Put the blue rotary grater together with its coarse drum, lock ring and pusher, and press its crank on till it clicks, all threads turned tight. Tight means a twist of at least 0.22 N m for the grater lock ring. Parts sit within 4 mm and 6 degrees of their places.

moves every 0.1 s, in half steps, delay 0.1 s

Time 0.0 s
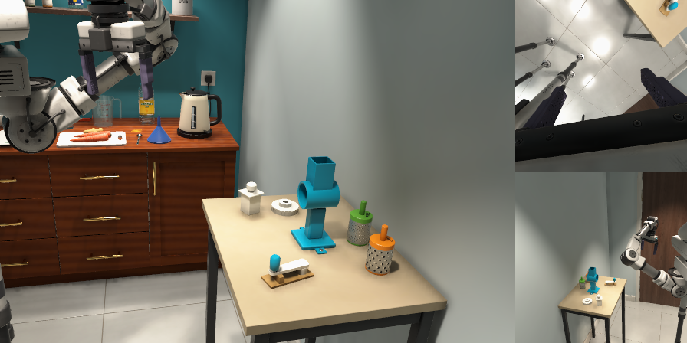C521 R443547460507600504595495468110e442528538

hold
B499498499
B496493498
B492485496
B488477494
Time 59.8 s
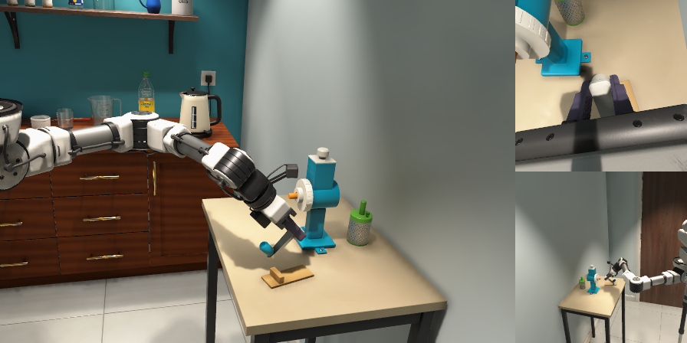C521 R533621476569567527541493409027e432582527

R473470546521506451500
R471472548521506453500
R470472552523506453500
R472472552523508453500
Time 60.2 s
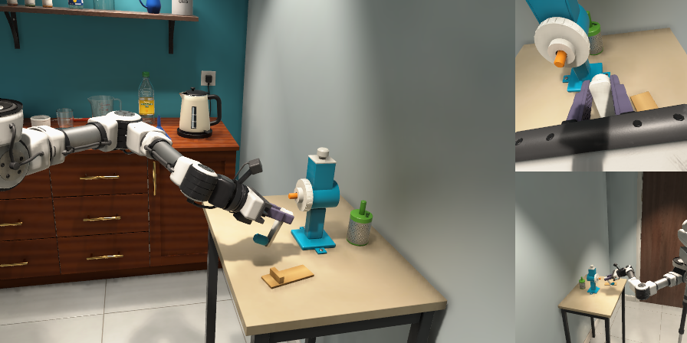C521 R527616485588536531535494406027e417587535

R479472551523510455500
R485476547523510459500
R494484534518508469500
R499490520513506481500
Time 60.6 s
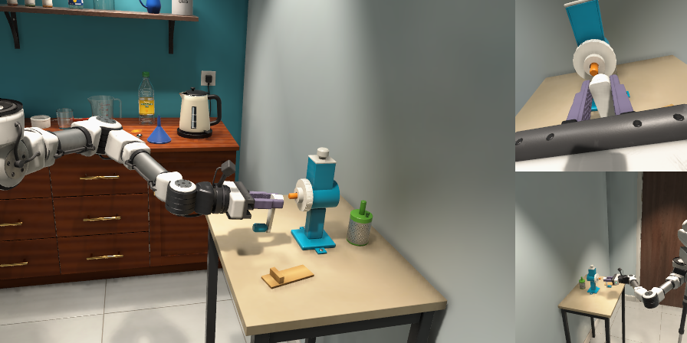C521 R524611494596508528528499404027e405592539

R501494508507504490500
hold
hold
hold
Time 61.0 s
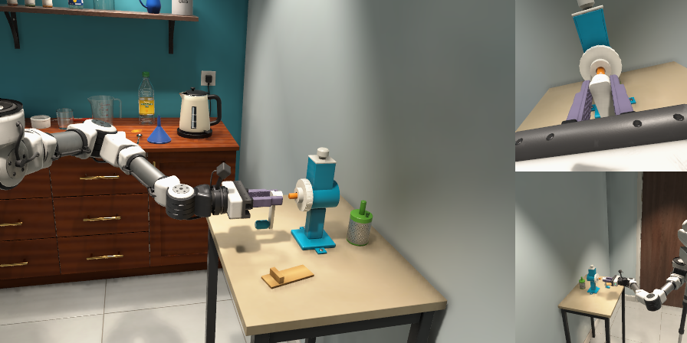C521 R524611495597501526526502403027e401595540

R508500503
R516500505
R524500508
R528500508
R528500508
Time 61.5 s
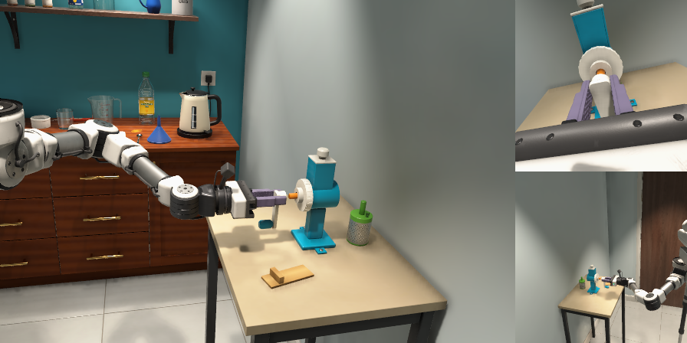C521 R527610496597501526526502403027e404594539

R524500506
R520500505
R518500505
R516500505
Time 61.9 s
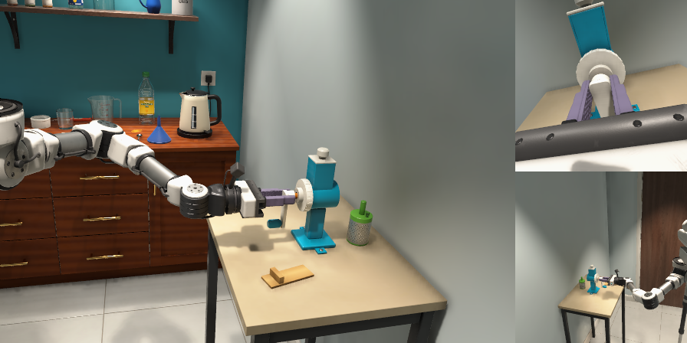C521 R532611498597501526526502403027e407594538

R518500505
R522500505
R526500508
R528500508
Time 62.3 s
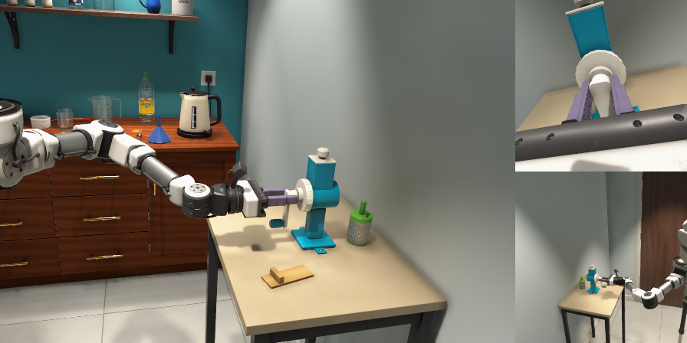C521 R532610498597501526526502403027e407594538

R529500510
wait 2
R522500507
R516500505
R512500503
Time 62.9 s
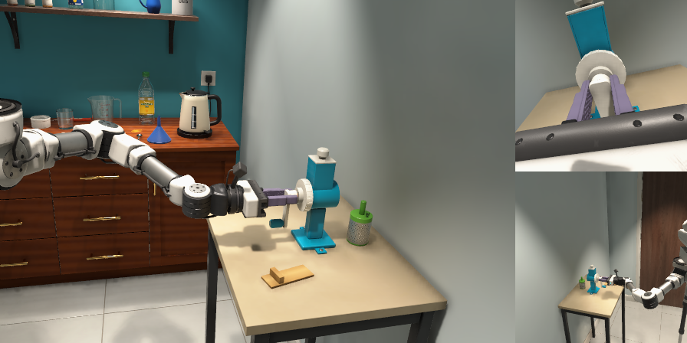C521 R532610498597501526526502403027e407594538

R508500503
R504500500
R502500500
R500500500
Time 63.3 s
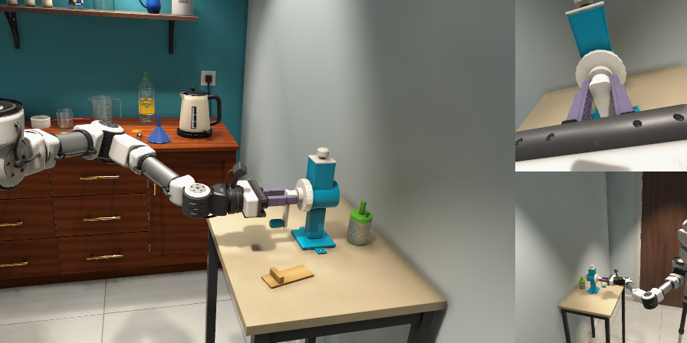C521 R532610498597501526526502403027e407594538

R498500500
hold
R496500498
R496500498
R496500498
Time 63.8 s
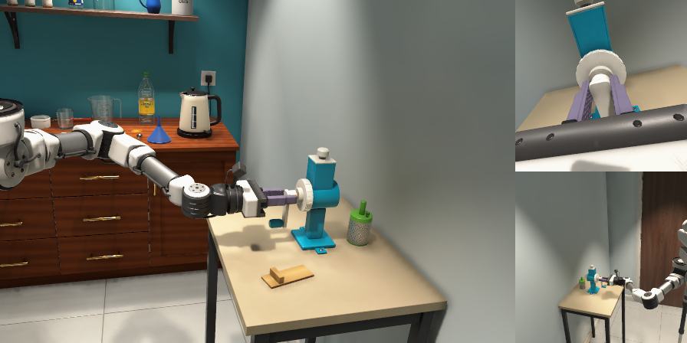C521 R532610498597501526526502403027e406594538

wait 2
R500500500
R504500500500500500533
hold
R504500500
hold
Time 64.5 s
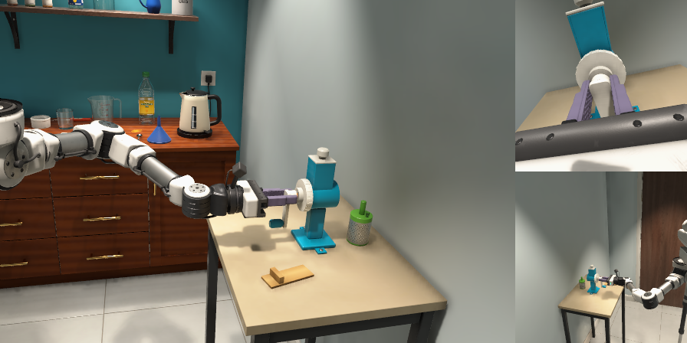C521 R532610498597501526526502403027e407594538

hold
hold
hold
hold
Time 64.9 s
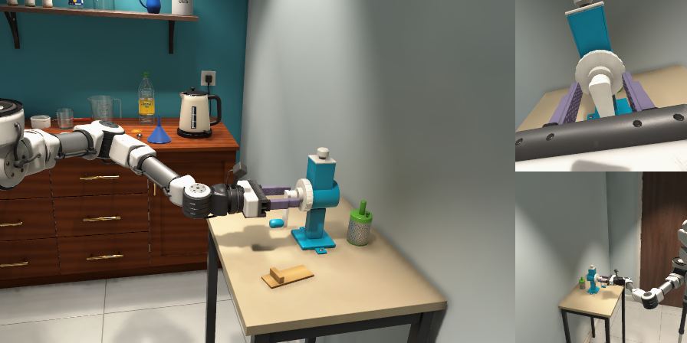C521 R533610498597501526526502403060e407594538

R498500500
R492500499
R486500497
R472500492
R459500489
